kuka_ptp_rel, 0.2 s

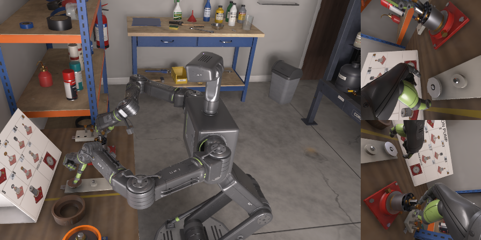R joints 93 38 -84 122 46 -103 52, 485 -169 142, 18 -49 -86, 97 25 6, 5, tips 15 32 124, 16 59 125, 6 44 67, -9 40 58, -21 40 53. L joints 89 26 -91 85 71 -47 -14, 607 28 68, 42 15 -90, -33 94 1, 47, tips 15 -5 124, 15 -89 126, 6 -44 74, -10 -40 66, -21 -39 60. Torso joints 360. Base. Camera 370 1039 992, -18 -82 -54, -98 17 6

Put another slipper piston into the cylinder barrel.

R: PTP_REL {A1 -0.23, A2 1.08, A3 1.10, A4 -0.27, A5 1.20, A6 1.33, A7 -0.37}
R: GRIP(0.0)
R: SET_middle({middle_x 0.1, middle_y 0.1, middle_z -2.3})
R: SET_ring({ring_x 0.1, ring_y 0.9, ring_z -0.2})
R: SET_little({little_x -0.3, little_y 1.1, little_z -0.6})
L: GRIP(46.9)
